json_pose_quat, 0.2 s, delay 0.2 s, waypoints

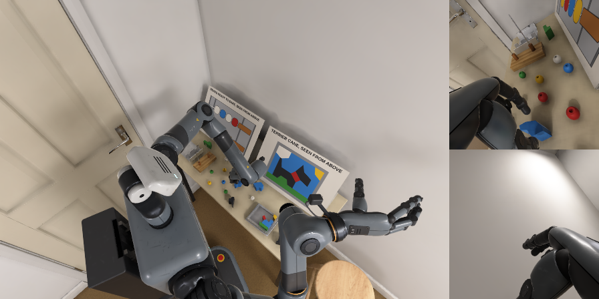R 559 -206 674, 89 44 -13, 46 -86 23, 96, tips 17 -13 122, 29 106 123, 6 107 125, -18 107 121. L 387 291 57, -1 -1 -100, 69 -72 0, 21, tips 17 -20 123, 26 -72 125, 6 -44 75, -13 -41 66. Base. Camera 157 -317 1249, 17 56 -81, 91 -40 -9
{"right": {"position": [0.559, -0.206, 0.674], "rotation": [0.073, -0.706, -0.256, -0.656], "gripper": 0.096, "thumb": [0.017, -0.013, 0.122], "index": [0.029, 0.106, 0.123], "middle": [0.006, 0.107, 0.125], "ring": [-0.018, 0.107, 0.121]}, "left": {"position": [0.387, 0.291, 0.057], "rotation": [0.002, 0.928, 0.373, -0.005], "gripper": 0.021, "thumb": [0.017, -0.020, 0.123], "index": [0.026, -0.072, 0.125], "middle": [0.006, -0.044, 0.075], "ring": [-0.013, -0.041, 0.066]}, "base": [0.000, 0.000, 0.000]}

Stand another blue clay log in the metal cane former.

{"left": {"position": [0.387, 0.291, 0.041], "rotation": [0.002, 0.929, 0.369, -0.004], "ring": [-0.013, -0.040, 0.067]}, "base": [0.000, 0.000, -0.001]}
